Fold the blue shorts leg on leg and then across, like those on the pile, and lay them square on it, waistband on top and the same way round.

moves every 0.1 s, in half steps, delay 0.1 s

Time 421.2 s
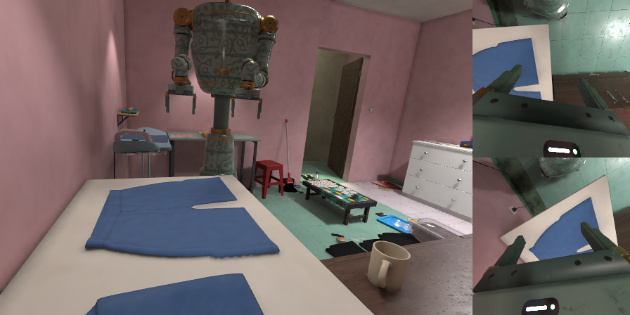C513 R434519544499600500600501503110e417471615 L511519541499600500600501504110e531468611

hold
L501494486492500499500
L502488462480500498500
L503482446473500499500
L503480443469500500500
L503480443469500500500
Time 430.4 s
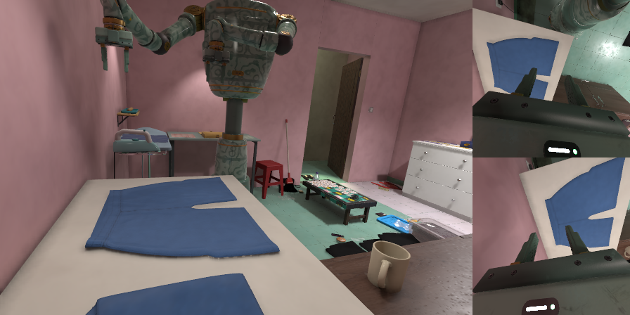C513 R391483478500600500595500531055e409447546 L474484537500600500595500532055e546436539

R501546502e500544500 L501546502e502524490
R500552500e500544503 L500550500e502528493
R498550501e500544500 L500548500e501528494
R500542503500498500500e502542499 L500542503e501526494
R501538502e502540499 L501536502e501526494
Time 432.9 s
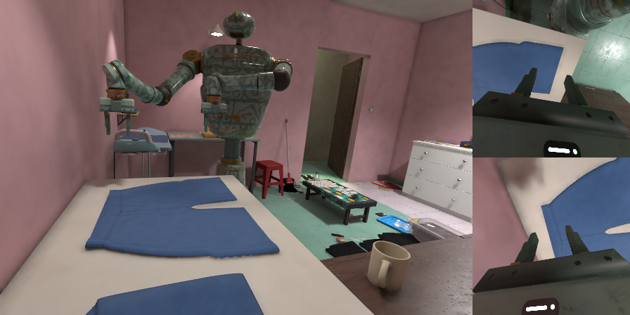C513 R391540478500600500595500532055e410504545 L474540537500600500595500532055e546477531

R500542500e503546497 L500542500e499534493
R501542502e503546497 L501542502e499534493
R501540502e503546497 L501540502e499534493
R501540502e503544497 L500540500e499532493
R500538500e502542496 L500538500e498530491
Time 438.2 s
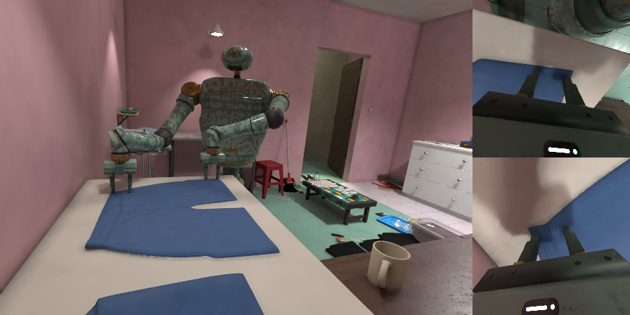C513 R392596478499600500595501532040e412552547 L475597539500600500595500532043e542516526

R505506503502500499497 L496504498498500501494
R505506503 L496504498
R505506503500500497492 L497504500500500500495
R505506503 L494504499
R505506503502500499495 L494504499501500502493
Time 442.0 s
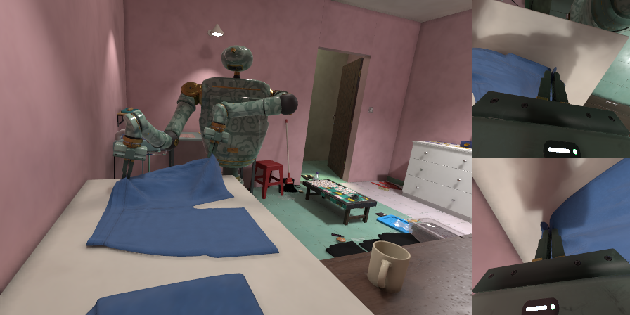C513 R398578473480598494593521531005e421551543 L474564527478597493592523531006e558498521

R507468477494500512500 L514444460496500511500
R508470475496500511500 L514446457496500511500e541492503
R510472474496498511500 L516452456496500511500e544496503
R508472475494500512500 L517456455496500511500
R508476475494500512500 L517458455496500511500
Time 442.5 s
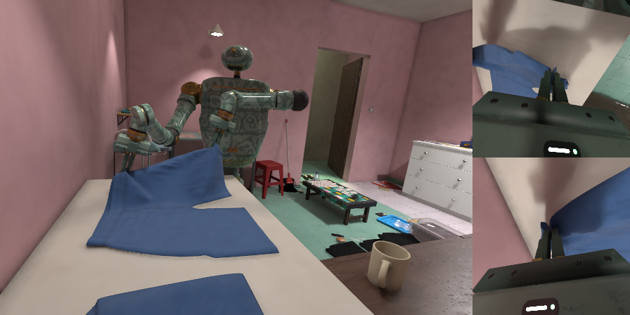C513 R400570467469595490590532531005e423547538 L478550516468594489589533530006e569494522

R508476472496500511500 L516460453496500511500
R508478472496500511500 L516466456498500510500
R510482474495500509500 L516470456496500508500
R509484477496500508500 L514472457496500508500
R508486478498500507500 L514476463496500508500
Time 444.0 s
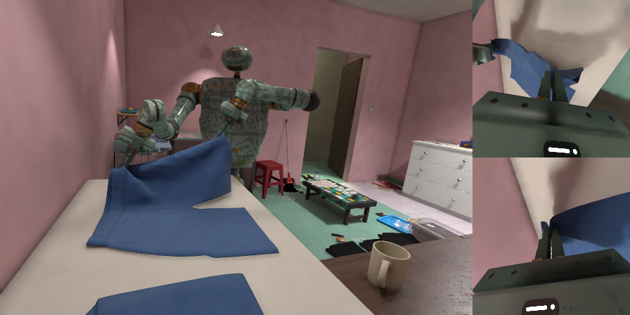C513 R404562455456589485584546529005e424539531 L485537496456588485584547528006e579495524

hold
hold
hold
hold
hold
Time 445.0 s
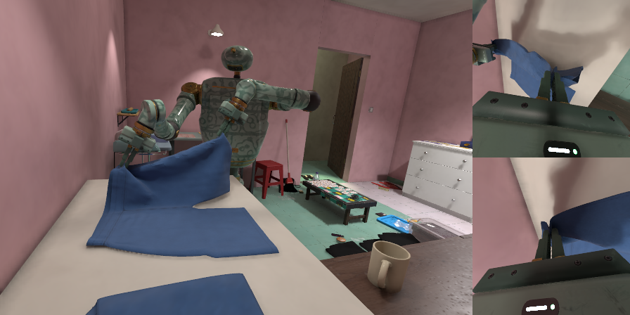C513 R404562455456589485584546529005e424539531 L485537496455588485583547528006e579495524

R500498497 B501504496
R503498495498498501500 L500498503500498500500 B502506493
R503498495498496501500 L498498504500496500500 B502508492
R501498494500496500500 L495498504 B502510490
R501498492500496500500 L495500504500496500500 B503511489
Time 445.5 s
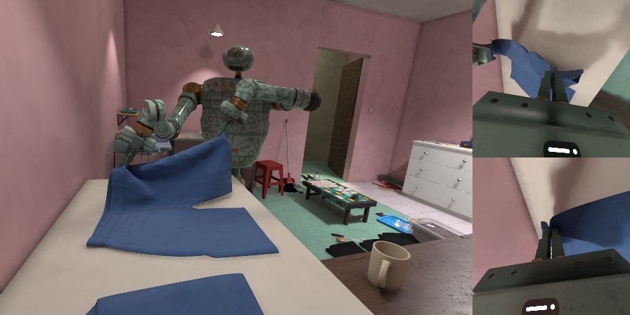C513 R404562455456589485584546529005e425538531 L485537496455588485583547528006e580494521

R504498489500494500500 L497498505500494500500 B504513488
R503500487498494501500 L495498504500494500500 B504514487
R504498489498494501500 L497498505498494501500 B504514485
R504498489500494500500 L495498507498494501500 B504515484
R503498487500494500500 L494498505500494500500 B504515484
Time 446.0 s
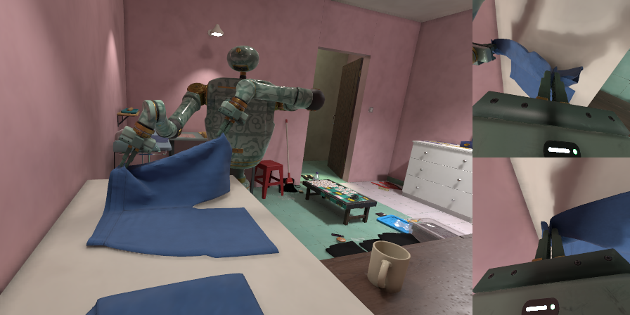C513 R404562455456589485584546529005e428535532 L485537496455588485583548528006e581493514

R503498487498494501500 L495498504500494500500 B504515485
R503498487498492501500 L494498505499494498500 B505516485
R504498489500494500500 L495498507500494500500 B505516485
R504498489500494500500 L497498505500494500500 B504514485
R504498489499494498500 L497500505500494500500 B503513486
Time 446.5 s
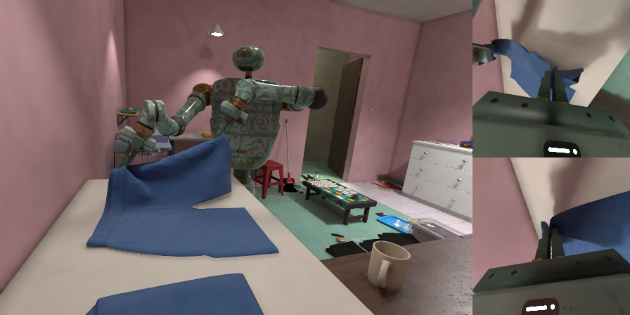C513 R405562455456589486584546529005e432533533 L485537496455588485583547528006e582492507

R501498492499494498500 L492498506500494500500 B503512487
R502498493498496501500 B503511489
R504498492 L497498503500496500500 B503510491
R502498493500498500500 B502508492
R502498496500496500500 L498498504 B502506493
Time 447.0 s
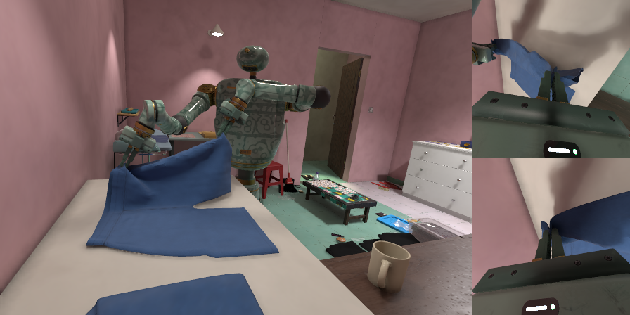C513 R405562455456589485584546528005e434531533 L485537496455588485584547529006e582491503

L498498504500498500500 B501504496
B501502498
R497498500 L498498504
R496498501 L497498505 B501502498
L497500505 B502504497
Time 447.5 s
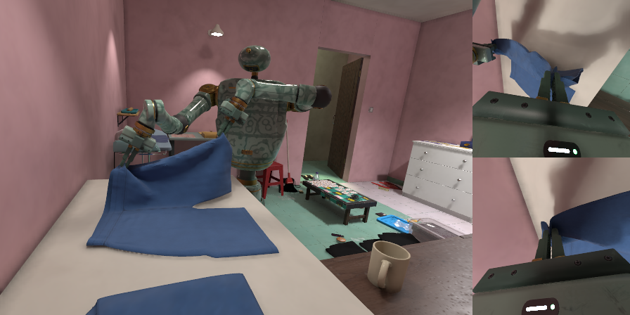C513 R404562455456589485584546529005e435531533 L485537496455588486584547528006e582490501

R501498504500498500500 L499498508498498501500 B504506495
R503498503500496500500 L498498510498496501500 B506507494
R500500503 L496498511 B507509493
R498500504500498500500 L494500512500496500500 B507510491
R501498504498496501500 L495500517500496500500 B508511490
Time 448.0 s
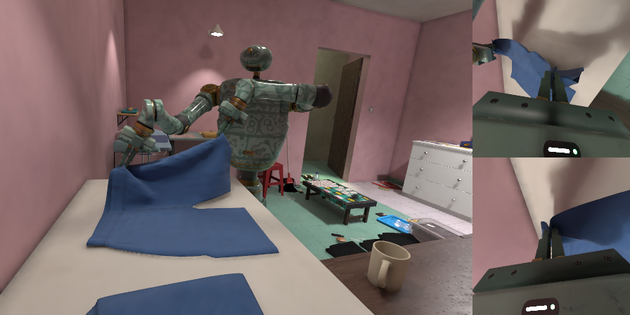C513 R404562455457589486584546528005e436532533 L485537496455588485583547528006e582490497

R502498506498496501500 L495498519500496500500 B509512490
R499500506500496500500e491502508 L494498518500496500500 B510512490
R500498503500496500500 L494498515500496500500 B510512489
R501498504500496500500 L493498516500496500500 B509513489
R499500506500496500500 L494498518500496500500 B508512490
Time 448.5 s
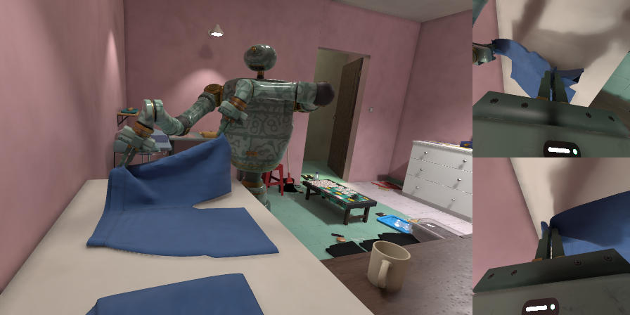C513 R404562455456589485584546528005e437533532 L484537496455588485584547528006e580488489

R499498506500496500500 L498498517500496500500 B508511490
R499498506500496500500 L496498514500496500500 B508510491
L494500512 B507509492
R500498503500498503500 L496498511500498500500 B506508494
R501498504498498501500 L498498510 B504506495
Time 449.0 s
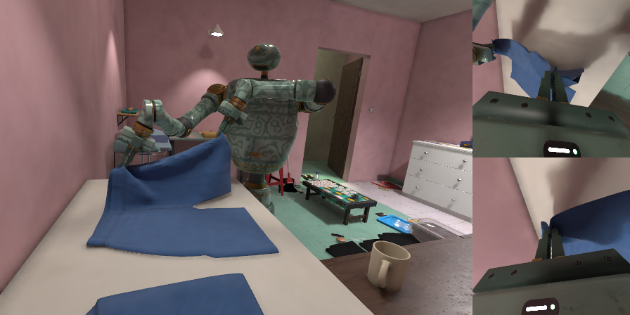C513 R404562455456589486584546528005e439535532 L484537496455588486584547528006e579486483

R501498504500498500500 B503504496
L499498506
hold
B501501500
R501498504 L501498504500498500500 B502502500
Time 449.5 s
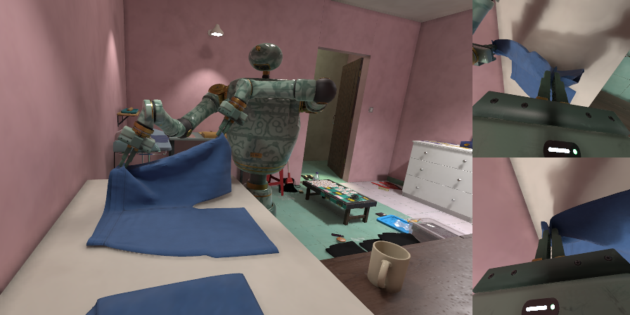C513 R404562455456589486584546528005e440535531 L484537496455588486584547528006e578486482

R501498504 L499498506 B503502499
R499498506 L499498508 B503502499
R498498507 L498498510 B504503499
R499500511498498501500 L499498511 B505503499
R500498510 L500500513e491502502 B506504498
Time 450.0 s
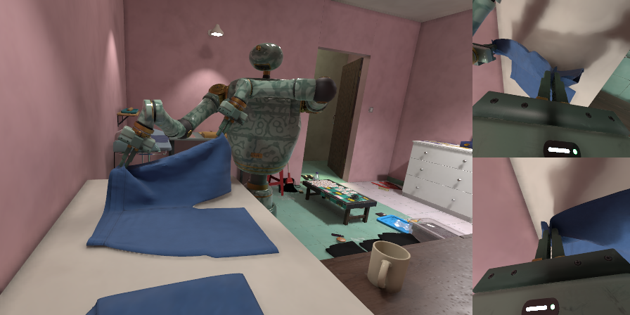C513 R404562455456589486584546528005e440537531 L485537496455588485584547528006e578485480

R499498511 L497500515e493506501 B506505498
R497498513 L495498517498498501500 B507505498
R499498514 L498498517 B508505498
R497498515500498500500 L498498517 B508505497
R497500515 L497498518 B509506497
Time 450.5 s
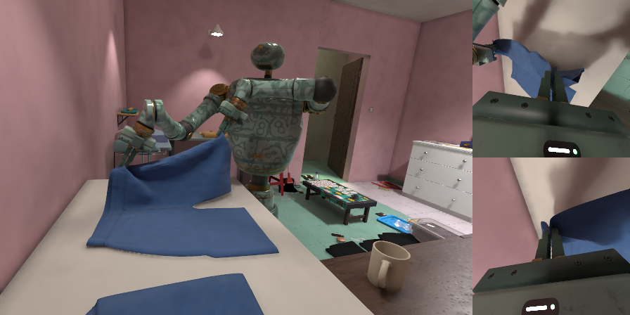C513 R404562455456589485584547528005e440539530 L485537496455588485583548528006e576485475

R498500517 L496498521 B509507497
R498498517 L496500521500498500500 B509507497
R498498517 L496500521 B510506497
R497498518500498500500 L495498522 B510506498
R497500518 L495498522e483470511 B510507497
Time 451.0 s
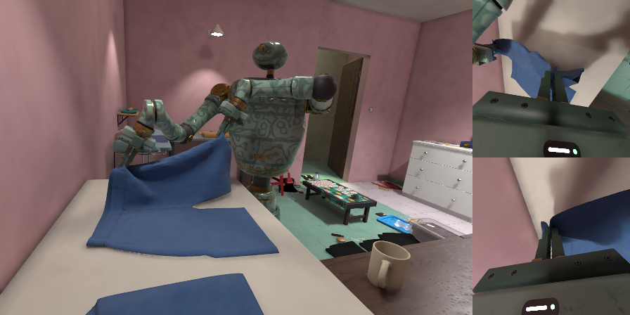C513 R404562455456589485584546528005e441542529 L485537496455588485583547528006e573483470

R497500518 L496498524e482420525 B510507497
R497498518 L497496525e478378546 B510507497
R497496518 L496496524500498500500e476378559 B510507497
R498500520500498500500 L496500521e475398564 B510507497
R497496515 L497496518e476414566 B509506497
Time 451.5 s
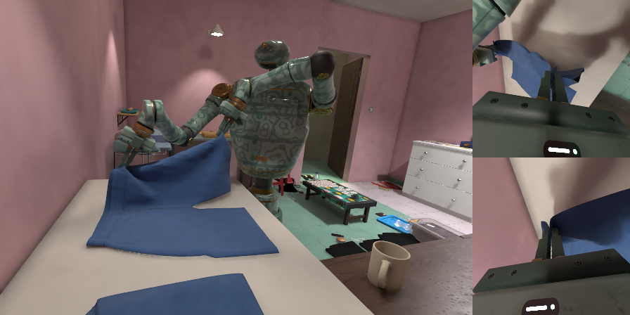C513 R404562455456589485584546528005e442545527 L485537497455588485584547528006e568457476

R500500516 L498496520e478434562 B509506498
R500500516 L496498521e479450556 B509506498
R499498514500498500500 L497498518500498500500e479460550 B508506497
R497498513 L497498515e483468545 B507505497
R499498514 L497498518e486474540 B507505498
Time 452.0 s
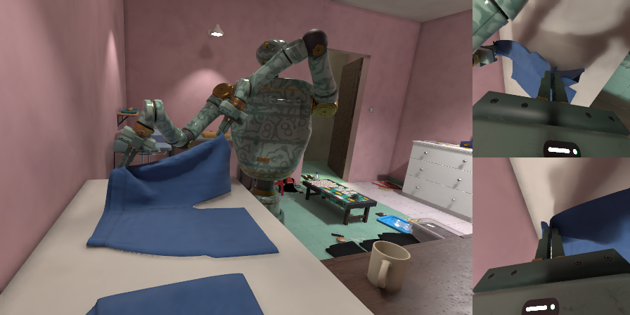C513 R404562455456589485584546529005e443547526 L485537496455588485584547528006e563444486

R497498513 L498498517e488480533 B507504499
R499500508 L499500511e490484529 B506504499
R499500508 L498500510e493488523 B505503498
R499498508 L499498511e494492518 B504503498
R499496508 L500496510e496492514 B503502499
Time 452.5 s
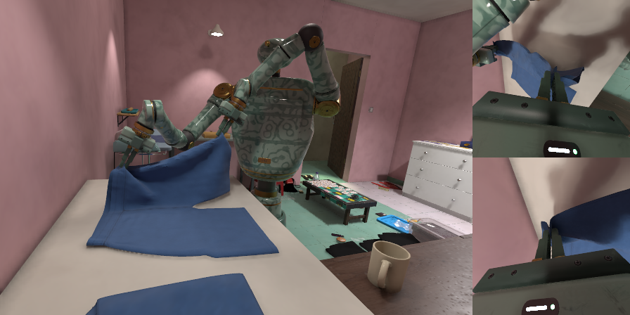C513 R404562455456589486584546528005e444549524 L485537496455588485584547528006e561440489

L501498507e496494511 B502502500
Le498498507
hold
hold
R500498503498498501500
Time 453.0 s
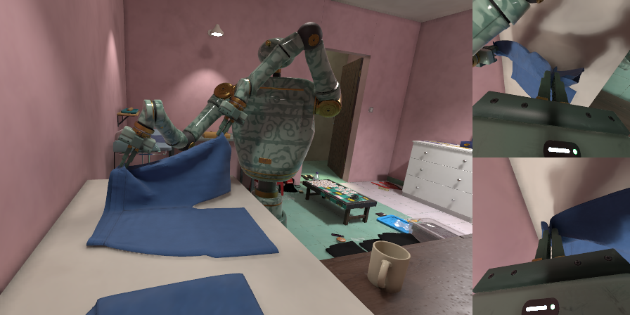C513 R405562455456589486584546528005e444549524 L485537496455588485584547528006e561439490

hold
hold
hold
hold
R502492493501500502500 L506492488501500502500
R505486483503502503500 L510484474503500500500
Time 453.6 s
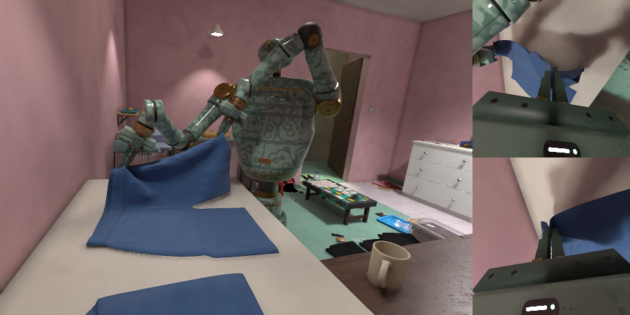C513 R405562455456589485584546529005e444549524 L485537496455588485584547528006e562439489

R508486478503502503500 L514482463504500499500
R511490476503502503500 L516482456504500502500
R510490471504500502500 L518484452504500502500
R510488471504500502500 L519486448504502502500
R512490467504502502500 L520486442506502501500
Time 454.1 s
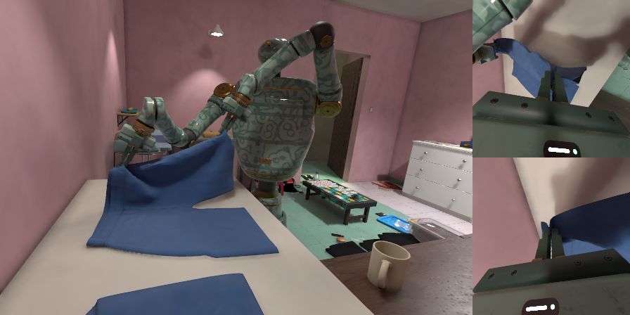C513 R406559448455588489583547529005e446544516 L489532485454588489583547529006e573442477

R512492464505502503500 L522488438506500501500
R514492463505502503500 L523490437504500502500
R514494463505500503500 L523494437504502502500
R514496463505500503500 L525496436507502502500
R514500463504502502500 L524498434
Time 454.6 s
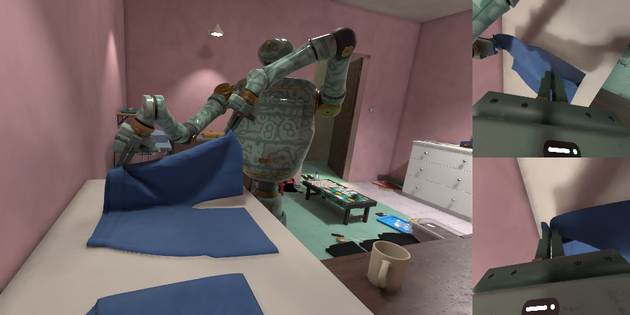C513 R410558439452588495583547531005e449535507 L494530468453588494583547530006e587451464

R514502463504502502500 L522502435504500502500
R512502464504500502500 L520506440506502501500
R512502467504500502500 L520508442506502501500
R510504468503500503500 L520510445504500502500
R510504471503500503500 L519510451504500502500
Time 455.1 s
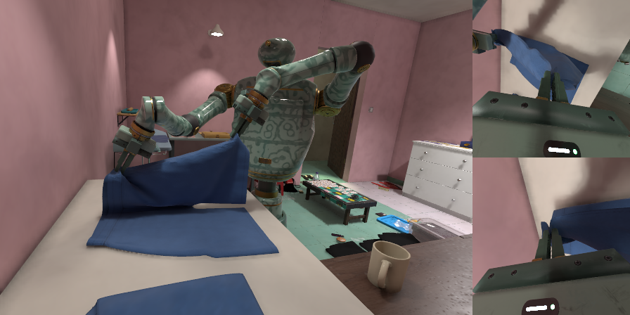C513 R413559429451587500583546532005e454525498 L500532451452587500583546532006e596462456

R510504474504502502500 L517510455504500502500
R509504477 L515510462
R506504482501500502500 L512510470501502502500
L507504484
L502500496500500500500
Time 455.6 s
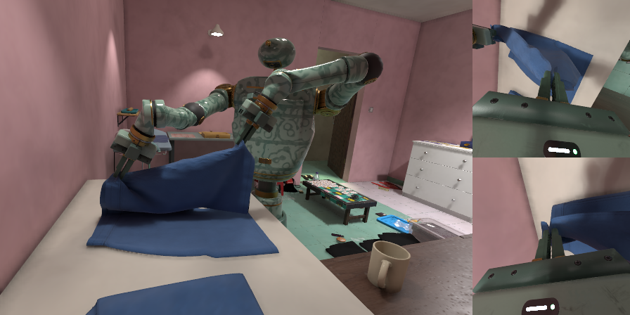C513 R415560422450587503582546532005e459514492 L504535440450587503583546532006e600470453

R498498501
hold
hold
hold
L501498502
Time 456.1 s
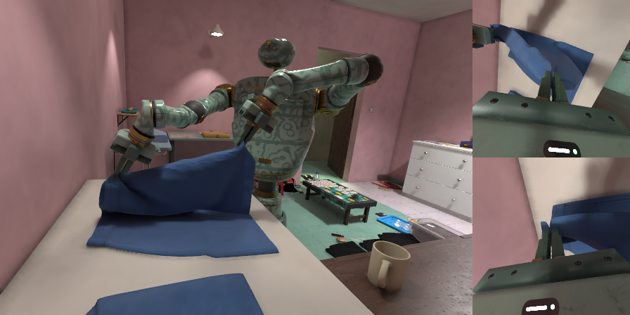C513 R415560422450587502582546532005e459514492 L504535440450587502583546532006e600469453

hold
hold
hold
hold
hold
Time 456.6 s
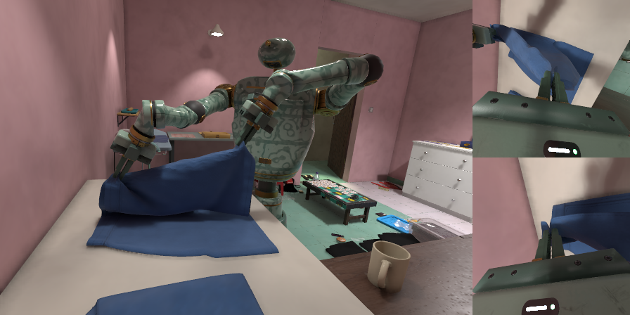C513 R415560422450587502582546532005e459514492 L504535440450587502583546532006e600469453

hold
hold
hold
hold
R500498503501500502500 L497498513506500501500
R499498506 L495498525510502502500
